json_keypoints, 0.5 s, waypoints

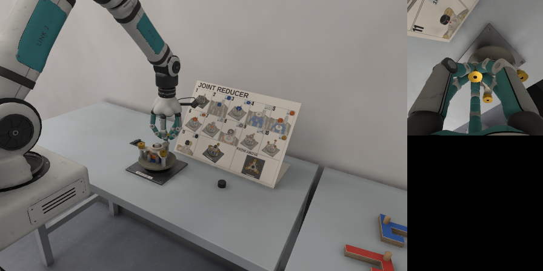R 576 -10 112, 0 0 -100, -97 24 0, 20, tips 0 -17 146, 16 -5 146, 11 14 145, -11 16 145, -17 -6 145. Base. Camera -175 -571 565, 79 43 -43, 50 -86 5
{"arm": {"points": [575.9, -10.9, 231.6, 595.7, -15.2, 111.7, 557.1, -5.6, 111.5], "thumb": [0.0, -16.7, 145.5], "index": [16.5, -5.1, 145.6], "middle": [11.0, 14.4, 145.4], "ring": [-10.7, 15.5, 145.0], "little": [-16.8, -5.7, 145.2]}, "base": [0.0, 0.0, 0.000]}

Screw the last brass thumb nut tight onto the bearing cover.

{"arm": {"points": [577.0, -10.5, 225.9, 589.7, -13.1, 106.0, 565.1, -7.0, 105.9], "thumb": [0.0, -5.1, 139.4], "index": [0.2, 0.2, 135.6], "middle": [1.6, 1.4, 137.0], "ring": [-1.7, 1.5, 136.2], "little": [-0.9, -0.1, 136.4]}, "base": [0.0, -0.1, 0.000]}
